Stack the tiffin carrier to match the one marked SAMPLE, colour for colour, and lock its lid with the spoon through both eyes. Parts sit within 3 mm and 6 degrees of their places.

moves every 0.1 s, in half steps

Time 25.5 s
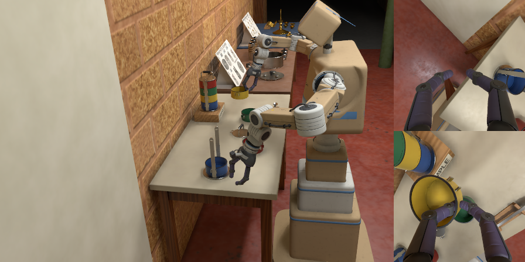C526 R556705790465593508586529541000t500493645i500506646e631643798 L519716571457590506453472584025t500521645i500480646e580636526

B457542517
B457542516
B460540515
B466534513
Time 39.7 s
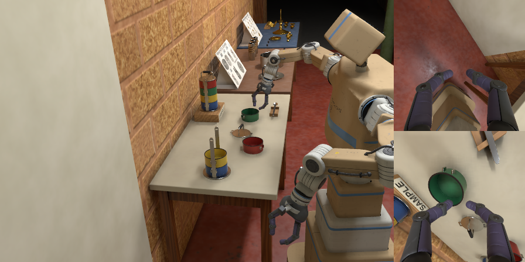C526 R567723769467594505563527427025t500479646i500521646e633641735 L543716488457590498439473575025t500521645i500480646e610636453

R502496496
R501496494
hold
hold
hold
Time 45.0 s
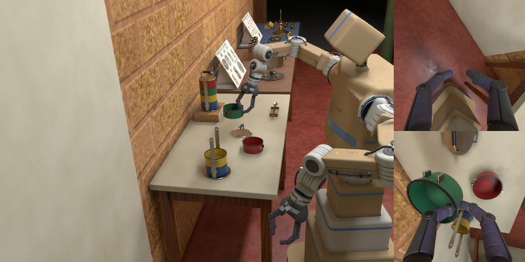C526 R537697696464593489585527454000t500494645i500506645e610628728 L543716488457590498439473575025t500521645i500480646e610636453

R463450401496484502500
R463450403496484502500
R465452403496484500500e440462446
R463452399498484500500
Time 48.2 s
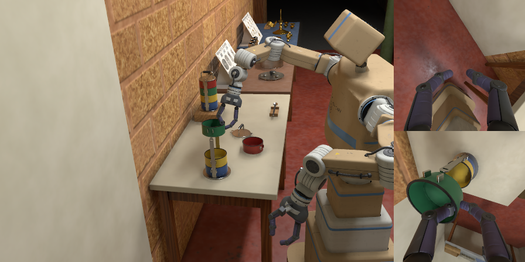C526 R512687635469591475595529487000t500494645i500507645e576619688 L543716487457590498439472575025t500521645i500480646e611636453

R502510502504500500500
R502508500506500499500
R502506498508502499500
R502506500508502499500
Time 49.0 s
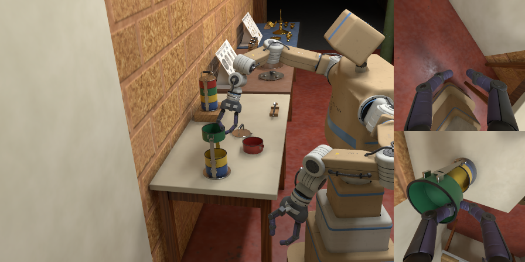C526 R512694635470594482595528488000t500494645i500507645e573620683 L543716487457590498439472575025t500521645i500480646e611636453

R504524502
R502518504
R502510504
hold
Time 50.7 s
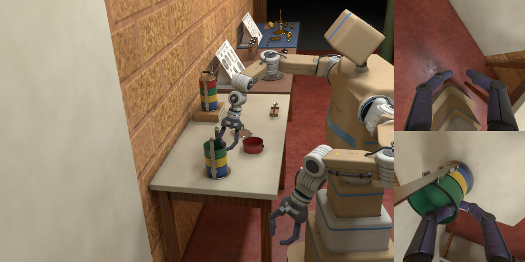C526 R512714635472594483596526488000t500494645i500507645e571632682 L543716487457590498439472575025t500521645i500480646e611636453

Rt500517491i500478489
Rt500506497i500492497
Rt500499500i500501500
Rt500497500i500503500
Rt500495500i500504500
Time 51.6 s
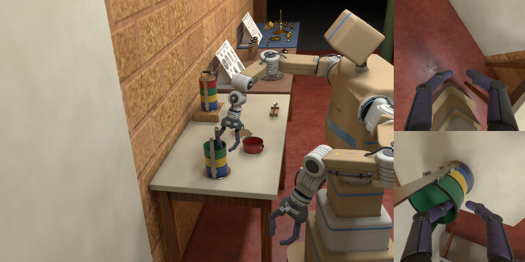C526 R512714635472594483596526488025t500479646i500521646e571632682 L543716487457590498439473575025t500521645i500480646e611636453

hold
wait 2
R502484502
R506468501
R522450498
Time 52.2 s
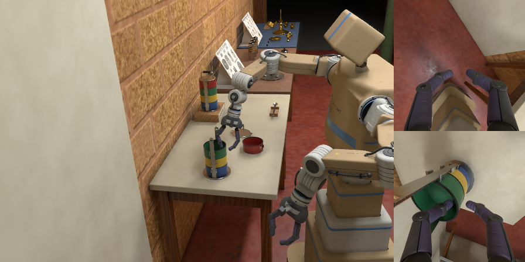C526 R512711635472594483596526487025t500479646i500521647e571631683 L543716487457590498439472575025t500521645i500480646e611636453

R542444498498504498500
R562462517493520495500e521476548
R577490544487540491500
R570512573481558488500
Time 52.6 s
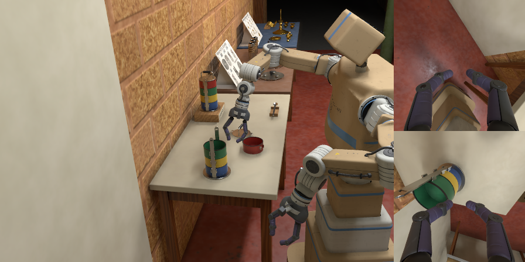C526 R523704638471594482594523473025t500479646i500521647e576626692 L543716487457590498439472575025t500521645i500480646e610636453

R560526592478568484500
R551530597476570484500
R551530599476572484500
R551528597478570484500
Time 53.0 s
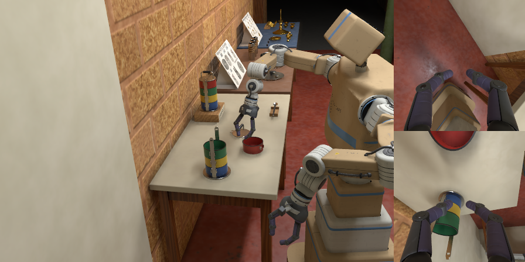C526 R534710657472594481570506429025t500479646i500521647e587634712 L543716488457590498439472575025t500521645i500480646e611636453

R549530597478570484500
R549530597478570484500
R549528597478570484500e582516556
R548526591478568484500
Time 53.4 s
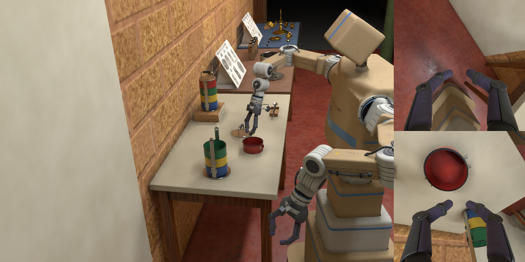C526 R544717678472594480525487404025t500479646i500521647e604639726 L543716488457590498439472575025t500521645i500480646e611636453

R541524584480562486500
R536522573485552488500
R530516557487542489500
R522510540491530493500
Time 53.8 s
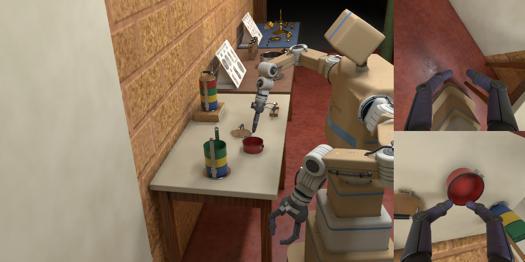C526 R552721693472594479486475404025t500479646i500521647e617641731 L543716488457590498439473575025t500521645i500480646e610636453

R515506529493520495500
R507502513498510498500
hold
hold
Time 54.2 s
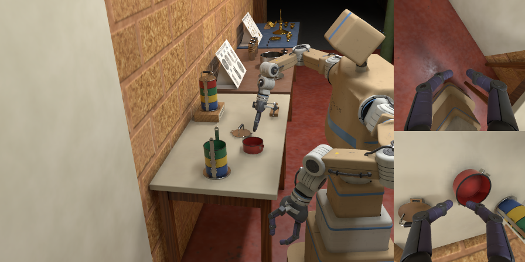C526 R554723697472594479476472407025t500479646i500521647e620642732 L543716488457590498439473575025t500521645i500480646e610636453

hold
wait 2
R502498498
hold
R502498498
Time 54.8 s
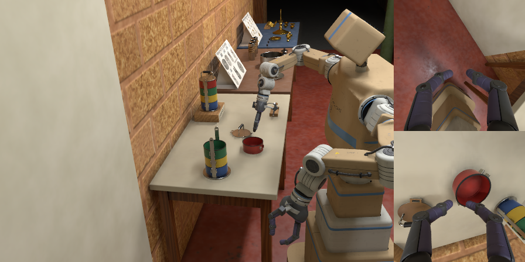C526 R553723696472594479476473407025t500479646i500521647e620642732 L543716488457590498439473575025t500521645i500480646e610636453

hold
hold
R500508498
R500520498
R498536496
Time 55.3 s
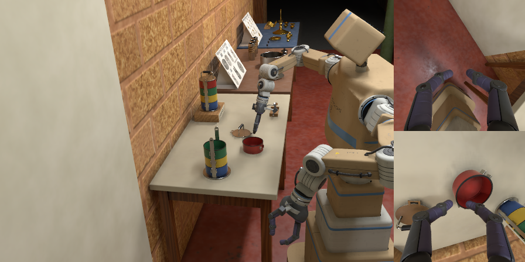C526 R553726696473594479476473407025t500479646i500521647e619642732 L543716488457590498439473575025t500521645i500480646e610636453

R498546496
R498550498
R502544498
R502532500
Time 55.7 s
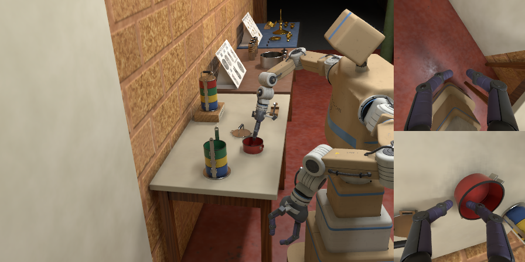C526 R552735695473594479476473407025t500479646i500521647e616646731 L543716488457590498439473575025t500521645i500480646e610636453

R502520500
R502510500
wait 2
R502496500
Rt500504500i500495500
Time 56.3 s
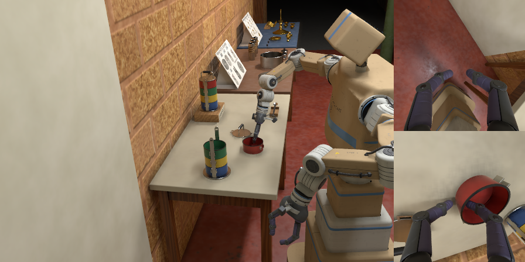C526 R552738695472594479476473407025t500479646i500521647e616647731 L543716488457590498439473575025t500521645i500480646e610636453

hold
Rt500504500i500495500
Rt500504500i500495500
Rt500504500i500495500
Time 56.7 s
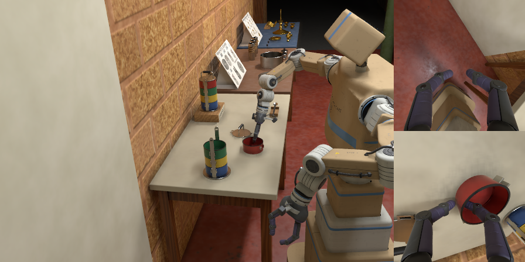C526 R552738695472594479476473407015t500484646i500515647e616647731 L543716488457590498439473575025t500521645i500480646e610636453

Rt500504500i500495500
Rt500504500i500495500
Rt500504501i500495500
Rt500504501i500495500
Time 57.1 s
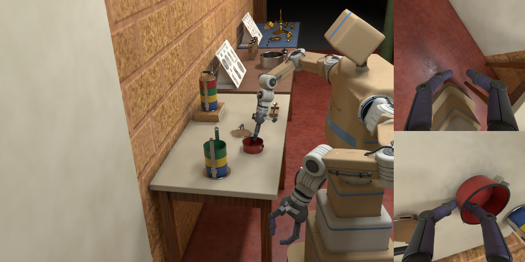C526 R552738695472594479476473407004t500489646i500509647e616647731 L543716488457590498439473575025t500521645i500480646e610636453

Rt500502500i500495500
Rt500506497i500491496
Rt500514492i500479488
Rt500521487i500469479
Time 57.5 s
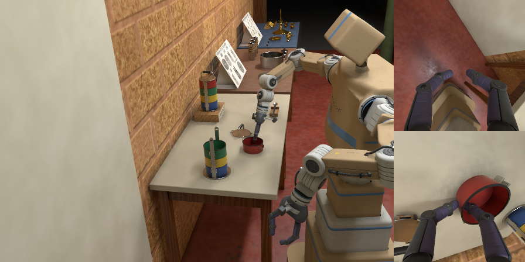C526 R552738695472594479476473407000t500492646i500506646e616647731 L543716488457590498439473575025t500521645i500480646e610636453

Rt500521488
Rt500521488i500469479
R502494500t500520489
R502482500
R500466498500502500500
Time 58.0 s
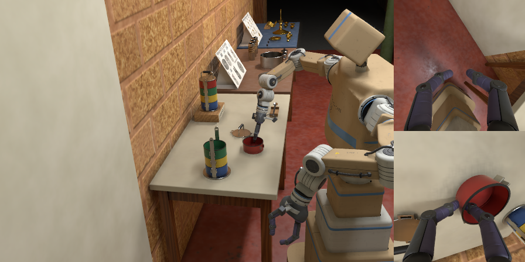C526 R553738695473594479476473407000t500493645i500506646e616647731 L543716488457590498439473575025t500521645i500480646e610636453

R497444490500508500500
R492426481500514502500
R482414468500524502500e481468496
R475408456502534502500
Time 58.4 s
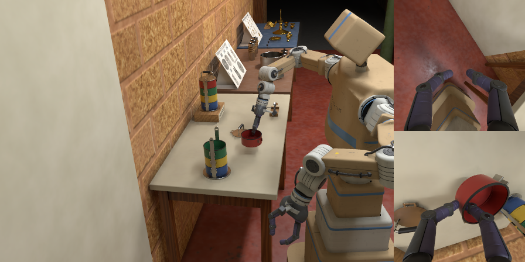C526 R551724692470594483468473409000t500493645i500506646e616642731 L543716488457590498439473575025t500521645i500480646e610636453

R470402449504538502500
R472406449504538502500
R472406447502538502500e429436455
R472406447504540502500e425412440
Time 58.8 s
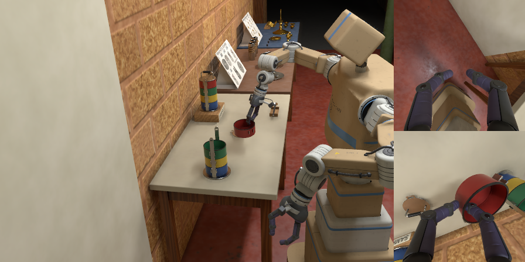C526 R544705681465593494444474421000t500493645i500506646e603633725 L543716488457590498439473575025t500521645i500480646e610636453

R470404449504540500500e432398427
R470406447504540500500e442390414
R466416443504538500500e453392400
R457426436504538502500e457400382
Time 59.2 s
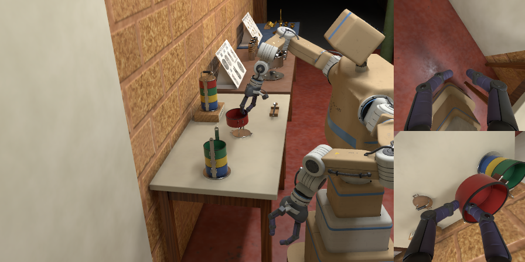C526 R538688672465593505427476436000t500493645i500506646e592611708 L543716488457590498439473575025t500521645i500480646e610636453

R444446428502538502500e458420368
R433464421502536502500e456444356
R431484421500530502500i500468478e455480362
R438496428500524502500e459510380
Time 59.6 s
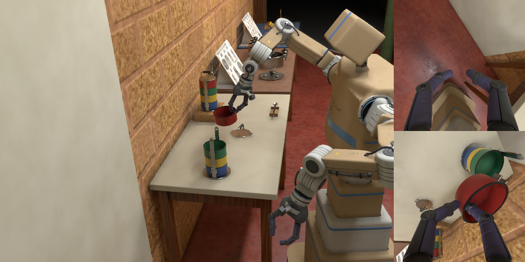C526 R524679655468593517411477460000t500493645i500506646e583599680 L543716487457590498439473575025t500521645i500480646e610636453

R447502441498518502500e467522399
R459502454498514502500
R470502467498510502500
R482500478500508502500
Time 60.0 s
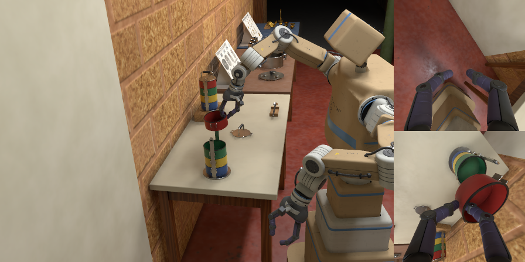C526 R515679644471593521407477470000t500493645i500506646e578603662 L543716487457590498439472575025t500521645i500480646e610636453

hold
R500498498
hold
hold
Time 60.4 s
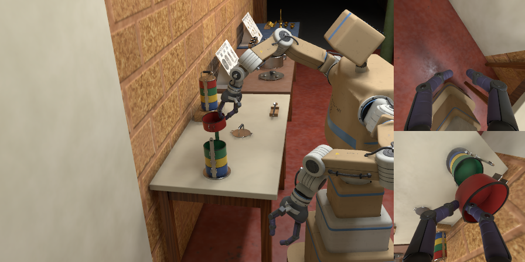C526 R513680643471593522407477472000t500493645i500506646e577604659 L543716487457590498439472575025t500521645i500480646e610636453

hold
hold
hold
R504498504t500519490
hold
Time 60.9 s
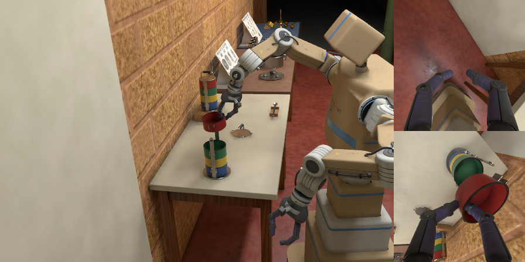C526 R513680643470593521407477472000t500493645i500506646e577604659 L543716487457590498439472575025t500521645i500480646e610636453

R504496504
hold
hold
R501504494498500504500
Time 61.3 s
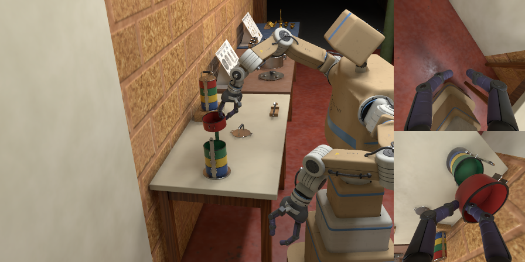C526 R513680643470593521407477472000t500493645i500506646e577604659 L543716487457590498439472575025t500521645i500480646e610636453

R499510486499502510500
R498516482499502512500
R498518482499502512500i500467477
R500518486
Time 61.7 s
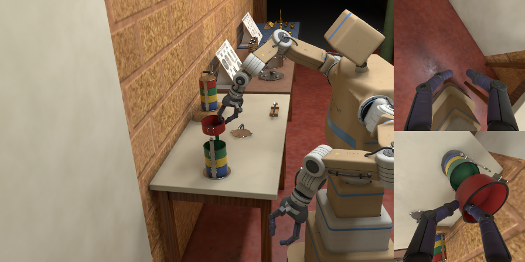C526 R512684639464591522409470473000t500493645i500506646e576605659 L543716487457590498439472575025t500521645i500480646e610636453

R501516492
R502516498498500502500
R502514502
R504512504494500503500
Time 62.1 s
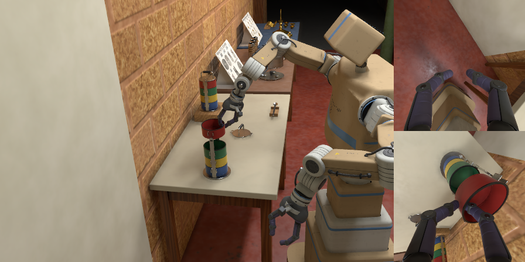C526 R512687638463590521409469474000t500493645i500506646e575608659 L543716487457590498439472575025t500521645i500480646e610636453

R504510504492500503500
R505508506492500503500
R502508504492500501500
R503512506492500501500
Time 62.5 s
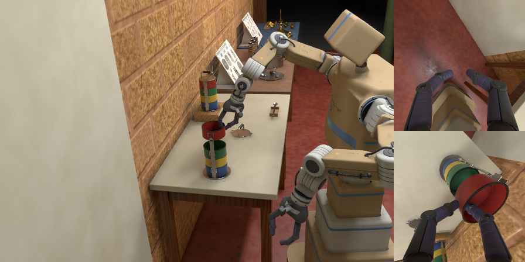C526 R512690638462591516409466476000t500493645i500506646e575609664 L543716487457590498439472575025t500521645i500480646e610636453

R503516506494500503500
R504522504496500502500
R504526502
R502526502
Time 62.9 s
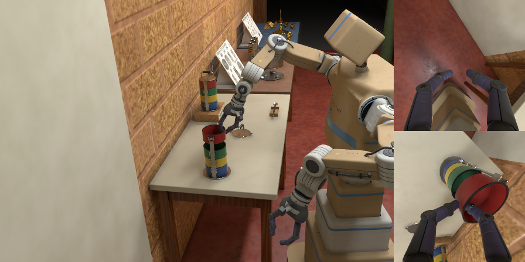C526 R512695639461591514409465476000t500493645i500506646e574611666 L543716487457590498439472575025t500521645i500480646e611636453

R502520502
R504510502
hold
hold
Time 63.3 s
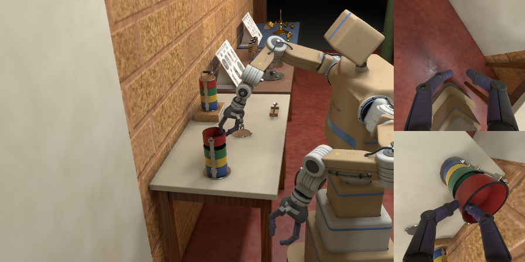C526 R512698639461591514409465476000t500493645i500506646e573613666 L543716487457590498439472575025t500521645i500480646e611636453

R502496502
R502498502
R502504502
R500512502
R500516502t500518491i500466476
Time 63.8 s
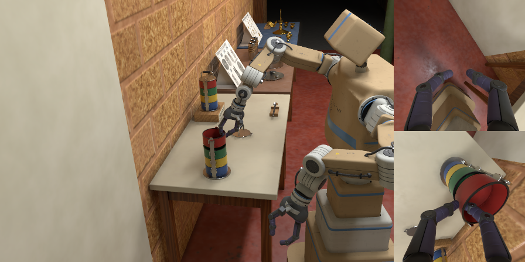C526 R512700639461591514409465476000t500493645i500505646e572614666 L543716487457590498439472575025t500521645i500480646e610636453

R502518504
R502514504
R502510502
hold
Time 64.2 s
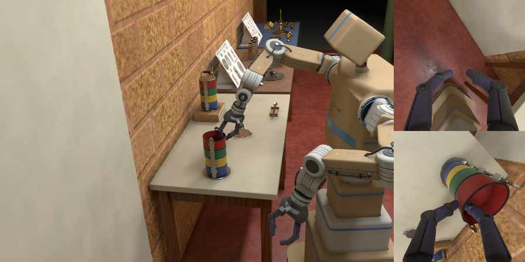C526 R512703639461591514409465476000t500492645i500505646e572617666 L543716487457590498439472575025t500521645i500480646e610636453

R502500502
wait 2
Rt500510496i500482490
Rt500499500i500499500
Rt500498500i500502500
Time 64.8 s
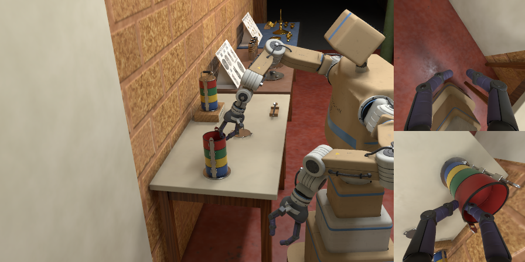C526 R512703639461591514409465476000t500491645i500507647e572617666 L543716487457590498439472575025t500521645i500480646e610636453

Rt500496500i500504500
Rt500490500i500512499
Rt500486500i500514499
R502498502t500491500i500510500
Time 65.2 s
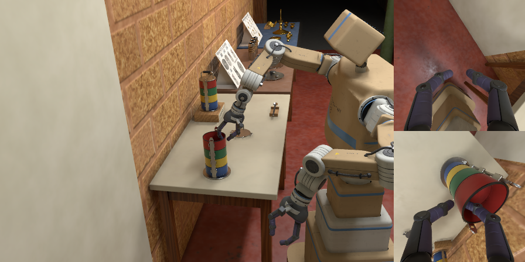C526 R512703639461591514409465476022t500479645i500518646e572617666 L543716487457590498439473575025t500521645i500480646e610636453

Rt500497501
hold
hold
Rt500501500
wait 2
R504484502t500496500i500505501e503488494
